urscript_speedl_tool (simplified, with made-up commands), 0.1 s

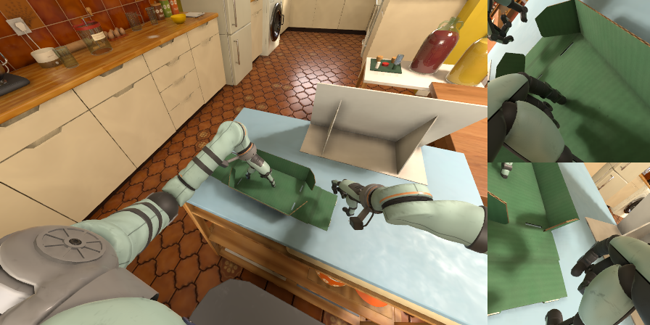R 248 498 261, -1 100 5, -20 -5 98, 27, tips 13 12 93, 13 66 92, 5 36 62. L 25 533 368, -1 100 1, -91 -1 41, 57, tips 13 7 103, 13 -88 104, 5 -37 62. Base. Camera 544, -5 76 65, 100 7 0

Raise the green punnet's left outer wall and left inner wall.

right: speedl(in_tool([-0.002, -0.025, 0.090, -0.34, 0.04, -0.37]), a=5)
right: rq_move(160)
right: set_thumb([0.001, 0.045, -0.023])
right: set_index([0.002, -0.015, 0.002])
right: set_middle([0.000, 0.000, 0.000])
left: speedl(in_tool([0.000, 0.000, 0.000, 0.00, 0.00, 0.00]), a=5)
left: rq_move(121)
left: set_thumb([0.000, 0.000, 0.000])
left: set_index([0.000, 0.000, 0.000])
left: set_middle([0.000, 0.000, 0.000])
set_base([0.000, 0.000, 0.00])
